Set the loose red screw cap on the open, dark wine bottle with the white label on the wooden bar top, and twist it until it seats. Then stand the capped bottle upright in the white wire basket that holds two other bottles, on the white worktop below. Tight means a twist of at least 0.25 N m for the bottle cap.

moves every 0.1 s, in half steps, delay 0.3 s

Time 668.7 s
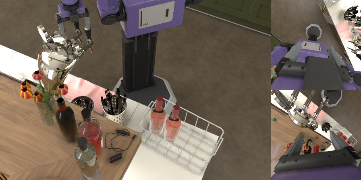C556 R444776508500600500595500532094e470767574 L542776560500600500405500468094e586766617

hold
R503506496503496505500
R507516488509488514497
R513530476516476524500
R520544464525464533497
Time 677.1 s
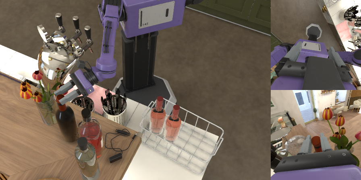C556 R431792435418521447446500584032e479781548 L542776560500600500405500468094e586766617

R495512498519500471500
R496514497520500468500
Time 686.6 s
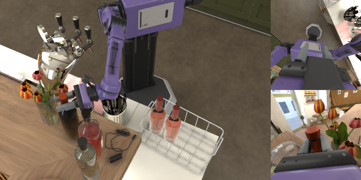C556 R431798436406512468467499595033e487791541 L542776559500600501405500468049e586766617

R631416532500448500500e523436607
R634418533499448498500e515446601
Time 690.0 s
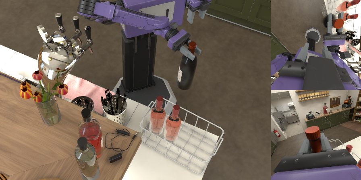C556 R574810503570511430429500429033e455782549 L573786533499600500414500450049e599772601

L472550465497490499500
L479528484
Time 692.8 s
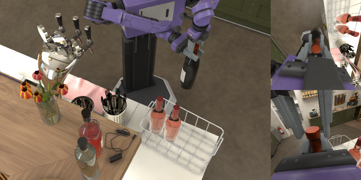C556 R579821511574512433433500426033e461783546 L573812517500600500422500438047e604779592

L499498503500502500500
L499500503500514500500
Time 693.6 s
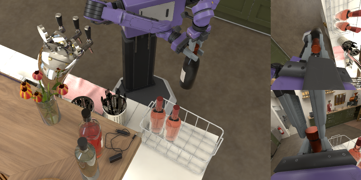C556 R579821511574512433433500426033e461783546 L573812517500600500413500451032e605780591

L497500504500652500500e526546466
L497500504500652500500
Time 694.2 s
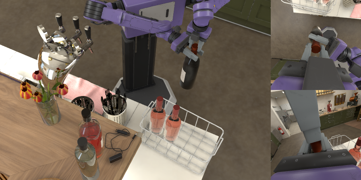C556 R579821511574512433433501426033e460784546 L573812517500600500428500570032e612790584

R499496503 L495498504500654500500e497500499
L495498504500654500500e497500499
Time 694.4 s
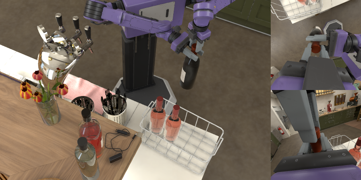C556 R579821511574512433433500426033e460783546 L573813517500600500453500588032e613791584

L497498504500652500500e496498502
L497498504499652498500e498498501
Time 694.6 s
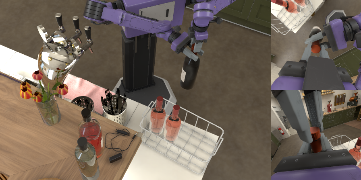C556 R579821511574512433433500426033e461783546 L573813517500600500503500600032e613791583

L497498504499652498500e500500500
L495498504499652498500e500498500
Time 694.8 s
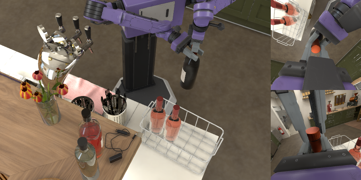C556 R579821511574512433433500426033e461783546 L573813517499600500544500590032e612791583

L495498504499652498500e498498501
L498498505500652500500e500498500
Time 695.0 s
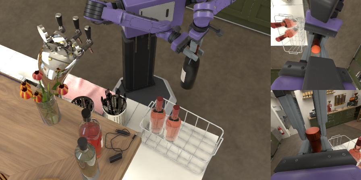C556 R579821511574512433433500426033e461783546 L573813517500600500576500565032e612791583

L498498505500652500500e500500500
L498496505500654500500e501498502
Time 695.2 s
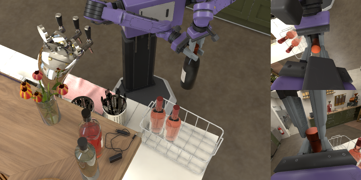C556 R579821511574511433433500426033e461783546 L573813517500600500592500538032e612791583

L498496505500648500500
L497496504500626500500
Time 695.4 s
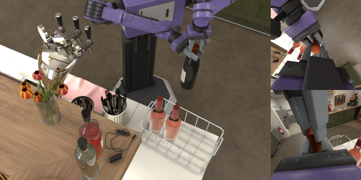C556 R579821511574511433433500426033e461783546 L573813517500600500600500498032e612791583

L497496504500600500500
R498498501502498499500 L499496503500574500500
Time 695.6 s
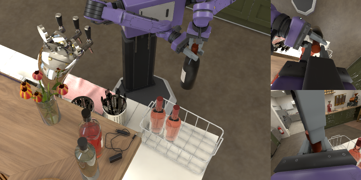C556 R579821511574512433433499426033e461783546 L573813517500600500590500457032e612791583

R499500503 L499496503500554500500
R497498504 L500496504500534500500
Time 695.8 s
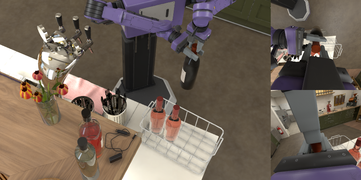C556 R579821511573512433432499427033e461783547 L573813517500600500568500427032e613792582

L500496504
hold
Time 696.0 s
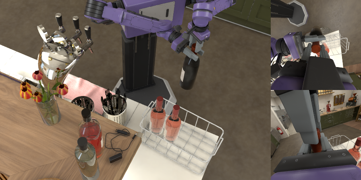C556 R579821511573512432432499427033e461783547 L573813517500600500547500411032e613794581

hold
hold
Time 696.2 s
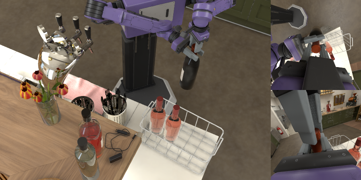C556 R579821511573512433432500426032e461783547 L573813517500600500538500408032e613795581

L501496502499516498500
L501496502499532498500
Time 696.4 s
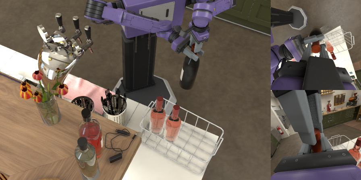C556 R579821511573512433432499426033e461783547 L573813517500600501537501407032e613795581

L501496502497532499500
hold
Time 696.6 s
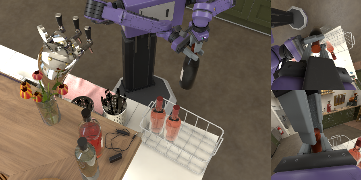C556 R579821511573512433433499426033e461783547 L573813517500600501536501407032e613795580

hold
L502494504500506500500
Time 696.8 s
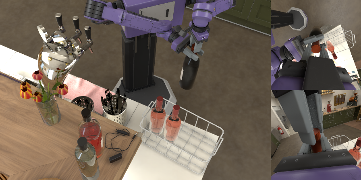C556 R579821511573512433432500426032e462783547 L573813517500600501528500404032e613796580

hold
hold
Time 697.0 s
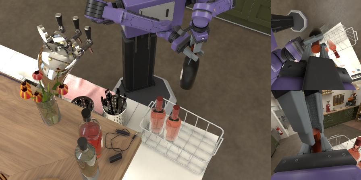C556 R579821511572512432431500427032e462783547 L573813517500600500524500403032e613796580

hold
hold
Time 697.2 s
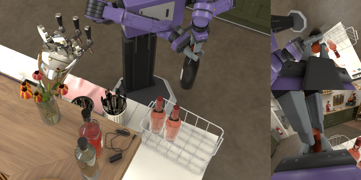C556 R579821511572512432431500427032e462782547 L573813517500600500523500403032e613796580

L500494504499502498516
hold
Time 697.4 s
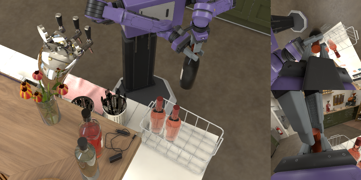C556 R579821511572512432431500427032e462782547 L573813517500600500523501403032e613796580

hold
L496500502500502500500
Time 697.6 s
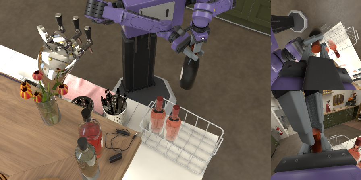C556 R579821511572512432431500427032e461783547 L573813517500600500523500403034e613796580

L499490503
L500470504
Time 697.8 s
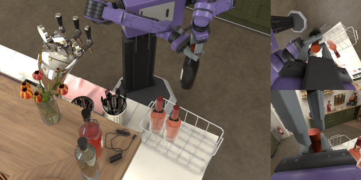C556 R579821511574512433433500426032e461783546 L573812517500600500522500403048e613796580

L503444510
L503420521
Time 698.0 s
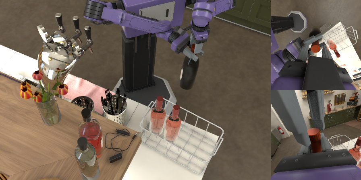C556 R579821511574512433433500426032e461783546 L573813517500600500522500402048e613796580

R499490494500504500500 L510412544
R506482475500510500500 L520420570
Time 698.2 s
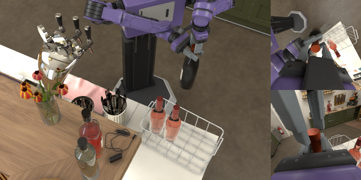C556 R579821511574512433433500426032e461783546 L573811517500600500522500402048e612795580

R513472449500520500500 L531434592
R524464424500530500500 L537448600
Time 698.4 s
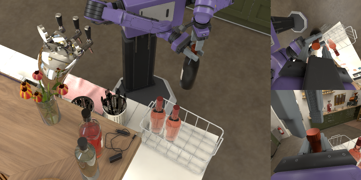C556 R579821511574512433433500426032e461783546 L574804518500600501522501402048e608788584

R528456402500538500500 L536458594
R529452386500544500500 L528468577
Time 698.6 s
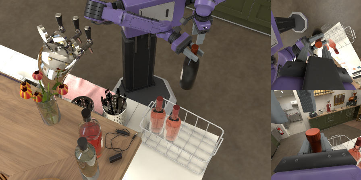C556 R579820508572512431431500428032e463783546 L575798523500600500522500402048e610784589

R525448377500548500500 L517478554
R521448372500548500500 L506488531
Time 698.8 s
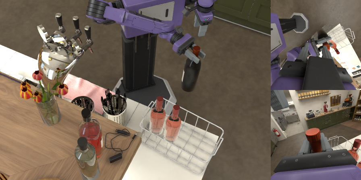C556 R581818504568512427427500432032e465782547 L577795529500600500522500402048e612782593

R513452370502546499500e597516504
R505458367502542499500 L499498507
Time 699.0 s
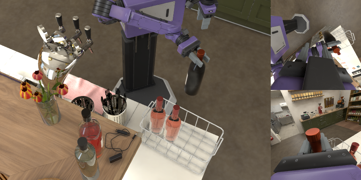C556 R584815495559512420419500441032e472781547 L580792536500600499522500402048e616780598

R491470367500538500500
R476484367500532500500
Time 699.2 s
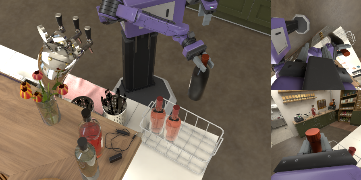C556 R585811485548512413412499452032e480782548 L581790539500600500522500402048e617779601

R466500374500528500500
R462512383500526500500
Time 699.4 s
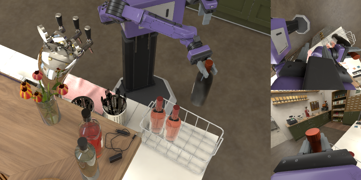C556 R586808471534512407406500466032e490785547 L581790539500600500522500402048e617778602

R466520401500522500500
R475526425501518502500
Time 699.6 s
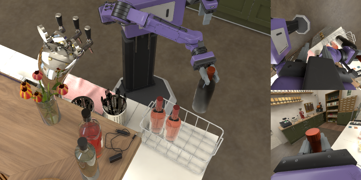C556 R585807460526512404403500474032e494789545 L582790539500600500522500402048e617778602

R486522453501512502500
hold
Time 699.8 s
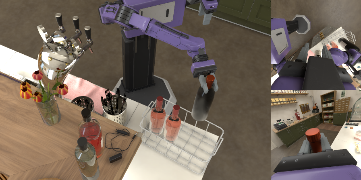C556 R583808453521512403402500479032e496792543 L581790539500600500522500402048e617778602

R496500495
hold
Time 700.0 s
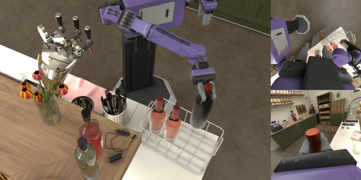C556 R580811445515511402401500485032e499796541 L581790539500600500522500402048e617778602

hold
hold
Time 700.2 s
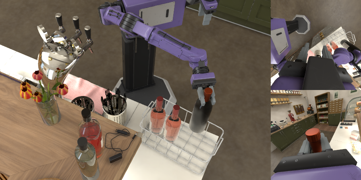C556 R580813442512512401401499488032e501799540 L581790539500600500522500402048e617778602

R495512489500504500500
R495534476502506499500
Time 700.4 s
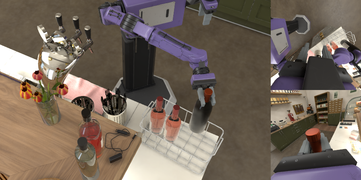C556 R580813442512512401401500488032e501799540 L581790539500600500522500402048e617778602

R493570468500508500500
R493598468500508500500
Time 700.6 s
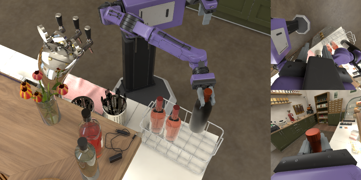C556 R579813442512512401401500488032e502799540 L581790539500600500522500402048e617778602

R493624477501508502500
R493636486
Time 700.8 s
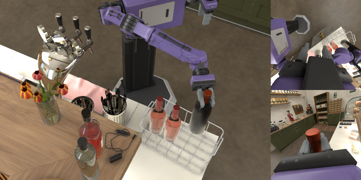C556 R579816439510512401401500490032e504803539 L581790540500600500522500402048e617778602

R496636497
R497626504
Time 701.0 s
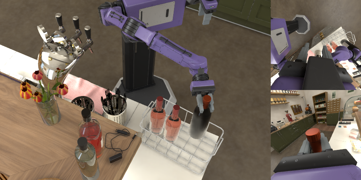C556 R579824436508511401400500492032e506808537 L581790539500600500522500402048e617778602

R496602506
R496580506
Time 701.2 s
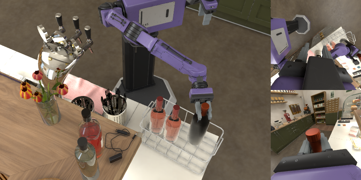C556 R578836435506512401400500494032e507814536 L581790539500600500522500402048e617778602

R498556505
R498540505
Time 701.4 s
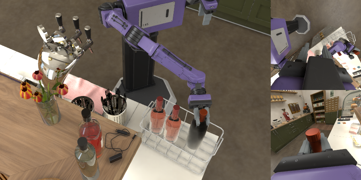C556 R578846434506512401400500494032e508818535 L581790539500600500522500402048e617778602

R498522505
hold
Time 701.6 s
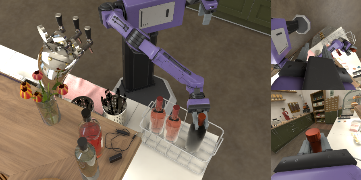C556 R578852434506511401400500494032e509820535 L581790539500600500522500402048e617778602

hold
hold
